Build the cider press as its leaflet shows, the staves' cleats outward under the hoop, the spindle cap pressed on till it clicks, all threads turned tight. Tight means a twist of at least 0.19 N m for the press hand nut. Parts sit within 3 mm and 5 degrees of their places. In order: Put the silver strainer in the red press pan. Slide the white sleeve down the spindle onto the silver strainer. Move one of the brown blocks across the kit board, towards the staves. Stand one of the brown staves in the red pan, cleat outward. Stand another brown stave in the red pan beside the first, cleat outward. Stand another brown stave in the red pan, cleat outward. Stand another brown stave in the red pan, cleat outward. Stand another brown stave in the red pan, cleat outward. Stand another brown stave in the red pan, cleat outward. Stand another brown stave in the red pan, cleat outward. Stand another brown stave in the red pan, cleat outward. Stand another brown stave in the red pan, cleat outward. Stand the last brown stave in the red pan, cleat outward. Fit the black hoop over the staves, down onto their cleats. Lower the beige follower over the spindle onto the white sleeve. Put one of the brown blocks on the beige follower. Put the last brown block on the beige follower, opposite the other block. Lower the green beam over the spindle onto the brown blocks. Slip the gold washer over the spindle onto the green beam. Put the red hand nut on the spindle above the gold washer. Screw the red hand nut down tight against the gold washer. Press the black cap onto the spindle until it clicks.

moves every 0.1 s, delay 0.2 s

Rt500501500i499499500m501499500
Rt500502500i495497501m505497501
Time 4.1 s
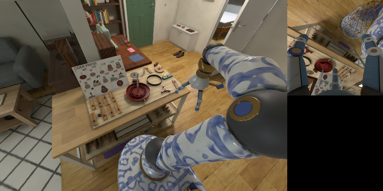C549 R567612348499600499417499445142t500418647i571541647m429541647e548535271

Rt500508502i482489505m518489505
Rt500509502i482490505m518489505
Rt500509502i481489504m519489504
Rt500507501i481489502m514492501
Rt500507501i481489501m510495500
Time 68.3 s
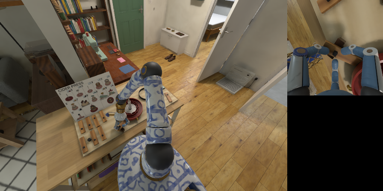C549 R455695345487592463533539586033t500475633i522513632m479512632e511573352

R499492500509486502500
R498495495512480502500e490484489
R497496493514475502500e485482486
R497495492516472501500e479479482
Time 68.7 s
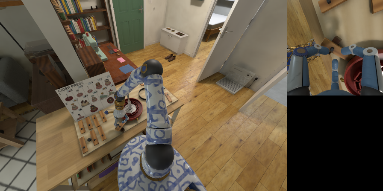C549 R455691347489595471518531593033t500475633i522513632m479512632e509567349

R497495491516471500500e474478478
R497495491515471498500e471479476
R497495491515470496500e470481474
R497495492514471495500e470484473
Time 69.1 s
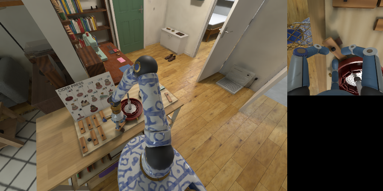C549 R454690344496599489478510597033t500475633i522513632m479512632e499558340

R498495491513471494500e469486471
R498496491513471492500e470489472
R497497492513471490500e471494475
R497498492512472489500e473498479
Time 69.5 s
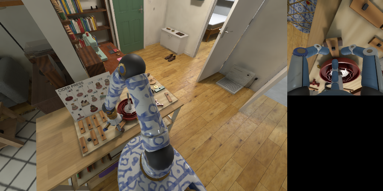C549 R454688342504599509439495579033t500475633i522513632m479512632e486552329

R497498492512472487500e474501481
R497499492511472486500
R498501491510473485500
R499503492510474484500
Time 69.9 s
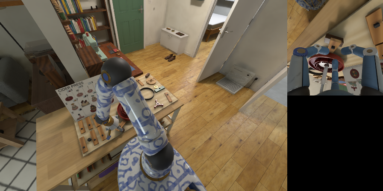C549 R453687339512595530411497546034t500475633i522513632m479512632e476553321

R498504492509474482500
R497505492509475481500
R498505492509476480500
R498506492508476478500
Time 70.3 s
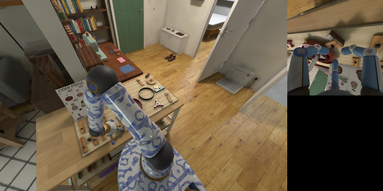C549 R452687337518587546402513513034t500475633i522513632m479512632e468556317

R498506492507477477500
R498507492507479476500
R499506492507480475500
R499506492506481474500
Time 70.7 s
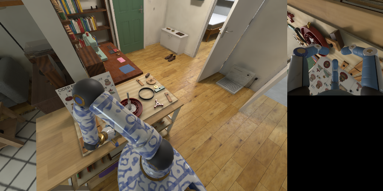C549 R451689334525573564414547480034t500475633i522513632m479512632e452568309

R499507493506482473500e476531485
R498507493506483473500e478533485
R498507493505485473500
R499506494504487474500
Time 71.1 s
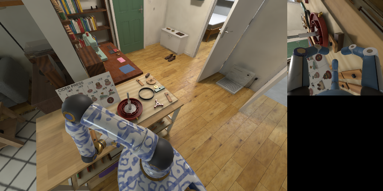C549 R451692331530556577447577465034t500475633i522513632m479512632e442581303

R499504495503490480500
R499503497503494486500
R500501499502497493500
hold
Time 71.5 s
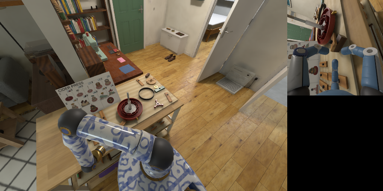C549 R450693329533542585479590463034t500475633i522513632m479512632e438589298

R501500500
hold
R500500500t500506501i497498501m503498501
hold
